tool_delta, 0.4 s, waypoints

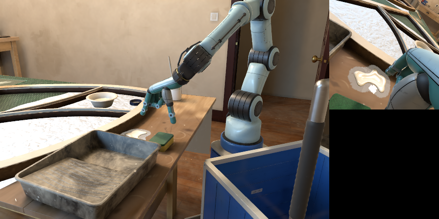R -28 373 965, -10 99 -4, -87 -7 48, 80, tips 18 -13 147, 18 119 149, 8 52 88, -12 48 78, -25 47 71. Camera 1251, 0 34 94, 100 0 0

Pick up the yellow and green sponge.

R541468527508490492500t500501499i500504499m500500500r500500500l500500500
